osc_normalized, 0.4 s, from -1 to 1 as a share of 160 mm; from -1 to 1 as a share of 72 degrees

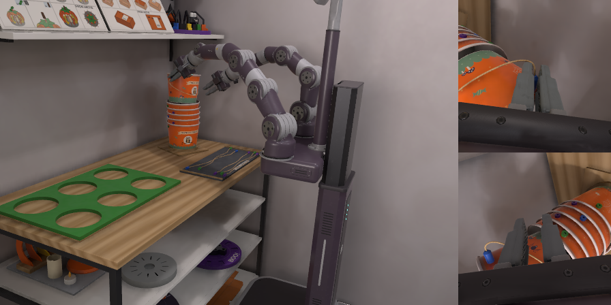R 606 -305 299, 79 -3 -61, -60 15 -79, 22. L 685 -83 378, 78 -15 -60, 61 2 79, 10. Base. Camera -362 1661 628, 37 -88 -29, -91 -40 6

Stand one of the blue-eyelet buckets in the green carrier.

[-0.010, 0.001, -0.011, 0.018, 0.006, -0.017, 0.54, 0.003, 0.002, 0.021, 0.000, 0.000, 0.000, 1.00, 0.000, 0.000, 0.000]
